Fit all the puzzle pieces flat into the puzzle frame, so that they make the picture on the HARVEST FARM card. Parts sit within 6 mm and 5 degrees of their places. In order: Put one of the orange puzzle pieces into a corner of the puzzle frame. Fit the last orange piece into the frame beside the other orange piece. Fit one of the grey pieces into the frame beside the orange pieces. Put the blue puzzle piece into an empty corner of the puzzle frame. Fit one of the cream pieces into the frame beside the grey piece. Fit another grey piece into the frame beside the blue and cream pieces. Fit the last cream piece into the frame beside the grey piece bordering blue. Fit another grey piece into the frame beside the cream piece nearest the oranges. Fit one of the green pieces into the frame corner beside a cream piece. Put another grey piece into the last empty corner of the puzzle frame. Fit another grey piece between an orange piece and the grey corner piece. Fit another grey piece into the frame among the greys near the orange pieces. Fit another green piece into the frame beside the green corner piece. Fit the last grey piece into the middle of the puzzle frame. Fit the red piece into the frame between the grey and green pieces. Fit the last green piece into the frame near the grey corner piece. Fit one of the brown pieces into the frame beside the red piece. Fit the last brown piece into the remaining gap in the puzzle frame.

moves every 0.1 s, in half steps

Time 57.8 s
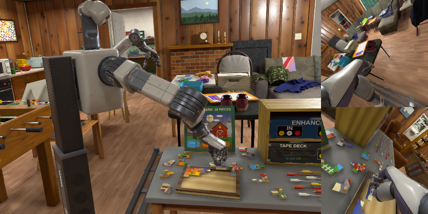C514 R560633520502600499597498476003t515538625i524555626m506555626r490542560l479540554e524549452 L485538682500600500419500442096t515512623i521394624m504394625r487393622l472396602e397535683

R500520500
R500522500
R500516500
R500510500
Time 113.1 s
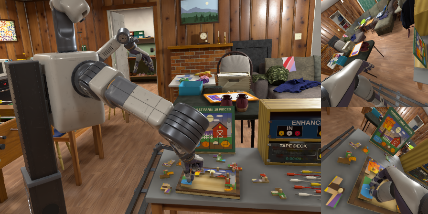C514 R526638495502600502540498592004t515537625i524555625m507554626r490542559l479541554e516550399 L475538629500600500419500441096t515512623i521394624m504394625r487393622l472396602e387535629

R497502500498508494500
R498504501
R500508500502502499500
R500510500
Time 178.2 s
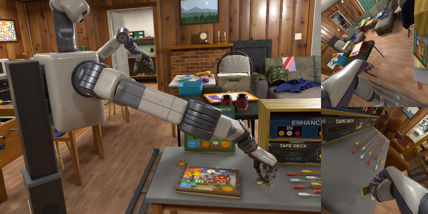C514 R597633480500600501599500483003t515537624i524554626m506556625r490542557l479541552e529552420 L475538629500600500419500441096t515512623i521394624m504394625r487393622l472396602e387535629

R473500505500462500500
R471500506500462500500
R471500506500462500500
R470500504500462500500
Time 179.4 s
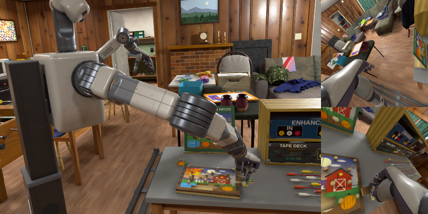C514 R578633484500600502577499564003t515537624i524554626m506556625r490542557l479541552e523544405 L475538629500600500419500441096t515512623i521394624m504394625r487393622l472396602e387535629

R471500503500462500500e502482496
R471498506500462500500e502482496
R470500507500462500500e502488499
R471500506500462500500e502488499
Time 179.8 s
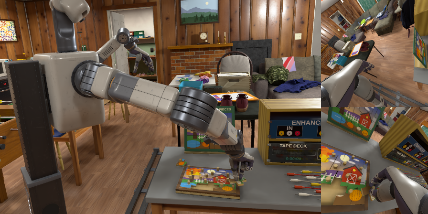C514 R572633485500600501556499583003t515537624i524554626m506556625r490542557l479541552e523541405 L475538629500600500419500441096t515512623i521394624m504394625r487393622l472396602e387535629

R471502503500462500500
R473500505502462499500
R471500506502462499500t502508498
R468500506500460500500
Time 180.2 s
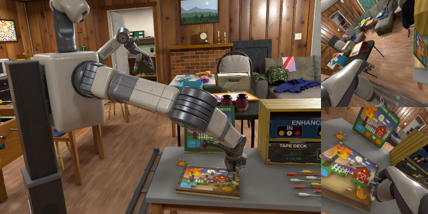C514 R566633486500600502535498594003t515537624i524554626m506556625r490542557l479541552e523540404 L475538629500600500419500441096t515512623i521394624m504394625r487393622l472396602e387535629

R468500506500462500500
R470500507500462500500
R471500506502460499500
R471498506502460499500
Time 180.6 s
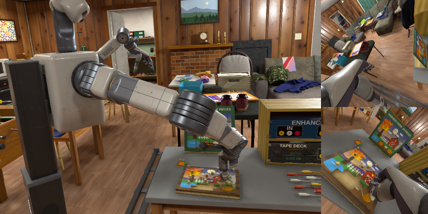C514 R559633487500600502504498600003t516537625i524554626m506555625r490542557l479541552e522542404 L475538629500600500419500441096t515512623i521394624m504394625r487393622l472396602e387535629

R470500504500462500500
R471500506500462500500
R471502506500462500500
R471500506500462500500e509502514
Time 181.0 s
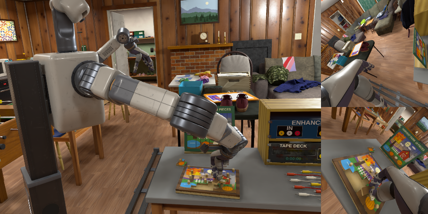C514 R553633488500600502477498597003t516537625i524554626m506555625r490542557l479541552e523544406 L475538629500600500419500441096t515512623i521394624m504394625r487393622l472396602e387535629

R471500506500462500500
R471500506500462500500
R475500505500466500500
R481502503500470500500
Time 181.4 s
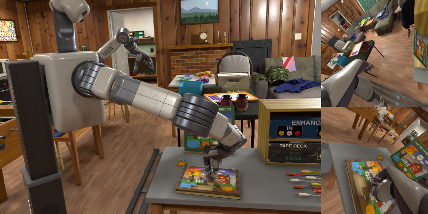C514 R548633489500600502453498588003t516537625i524554626m506555625r490542557l479541552e525545408 L475538629500600500419500441096t515512623i521394624m504394625r487393622l472396602e387535629

R488508502500480500500
R493514501500490500500
R497520500
R500522500
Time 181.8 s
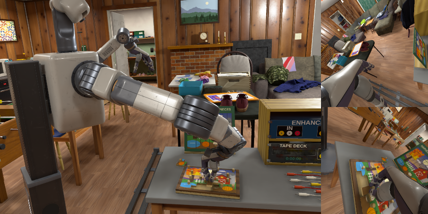C514 R546636489500600502446498584003t516537625i524554626m506555625r490542557l479541552e525547410 L475538629500600500419500441096t515512623i521394624m504394625r487393622l472396602e387535629

R500518500
R500510500
R500504500
hold
hold
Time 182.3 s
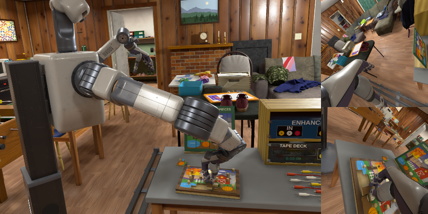C514 R546638489500600502447498584003t516537625i524554626m506555625r490542557l479541552e525548411 L475538629500600500419500441096t515512623i521394624m504394625r487393622l472396602e387535629

R500500500498498501500
R503502500497498503500
R503506500
R501508502
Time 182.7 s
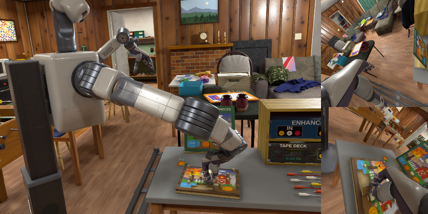C514 R547639489498600501446498584003t516537625i524554626m506555625r490542557l479541552e526549412 L475538629500600500419500441096t515512623i521394624m504394625r487393622l472396602e387535629

R498510501
R500510500
R502508499
R504506499
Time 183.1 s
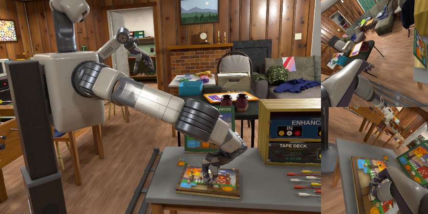C514 R547641489498600501446498584003t516537625i524554626m506555625r490542557l479541552e526550413 L475538629500600500419500441096t515512623i521394624m504394625r487393622l472396602e387535629

R504504499
R503504497
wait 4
R500502500t500504499i499498499m500498499
R500504500t500499500i500499500m500499500
Rt500498500i500502500m500502500
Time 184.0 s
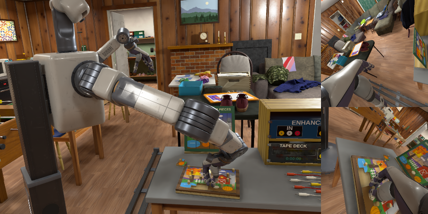C514 R547641489498600501446498584004t516537625i525555626m506556626r490542557l479541552e526550413 L475538629500600500419500441096t515512623i521394624m504394625r487393622l472396602e387535629

Rt500495500i500504500m500504500
R500500500t500494500i500508500m500506500r500500502l500499502
R500492500t500494500i500508500m500506500l500500503
R498480504500502500500t499495500i499504500m500503500r500499506l500499503
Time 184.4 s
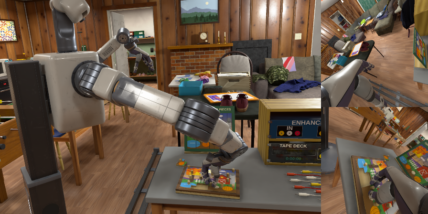C514 R547640489498600501446499584016t516531624i524563626m506562626r490542559l478541554e526550413 L475538629500600500419500441096t515512623i521394624m504394625r487393622l472396602e387535629

R495470512500506500500i499502500m500502500l500500503
R484472534500514500500t499500500r500500504e504482499
R474482556500522500500r500500502l500500502
R468492577500528500500r500500502l500500502
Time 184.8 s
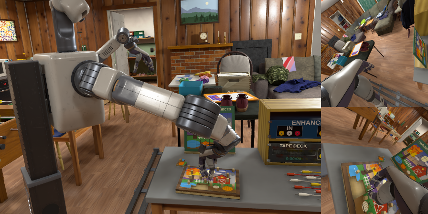C514 R543635497499600501456499590018t515530624i523564626m506563626r490541564l478540557e527547413 L475538629500600500419500441096t515512623i521394624m504394625r487393622l472396602e387535629

R462498589499530498500
R457500596499530498500
R456498597500532500500r500499501l500499501e525498555
R456498597500532500500e526496562
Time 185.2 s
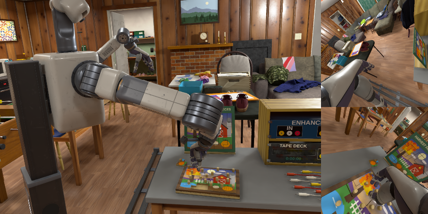C514 R535635517499600500477500597018t515531624i523564626m506563626r490540566l478540559e531548422 L475538629500600500419500441096t515512623i521394624m504394625r487393622l472396602e387535629

R457498596500532500500l501499501e522504570
R457500596500532500500
R456500597500532500500
R458500593500532500500
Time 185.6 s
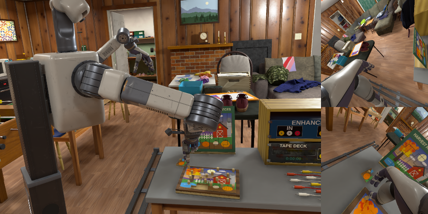C514 R527635535499600500496500600018t515531624i523564626m506563626r490540566l479539559e534552437 L475538629500600500419500441096t515512623i521394624m504394625r487393622l472396602e387535629

R459500589502532499500
R468500574502530499500
R477500556502524499500
R487504534500516500500
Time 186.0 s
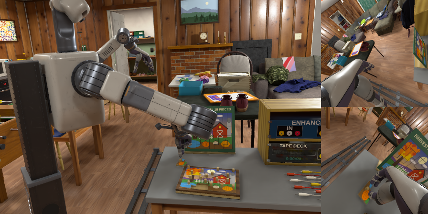C514 R520635551499600500517500599018t515531624i523564626m506563626r490540566l479539559e531563449 L475538629500600500419500441096t515512623i521394624m504394625r487393622l472396602e387535629

R494512515
R500516503
R499518498
R500514500
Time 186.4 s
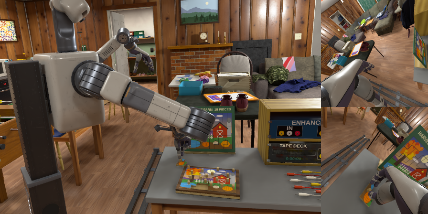C514 R519639553499600500520500598018t515531624i523564626m506563626r490540566l479539559e530565451 L475538629500600500419500441096t515512623i521394624m504394625r487393622l472396602e387535629

R500508500
hold
hold
hold
R500506500
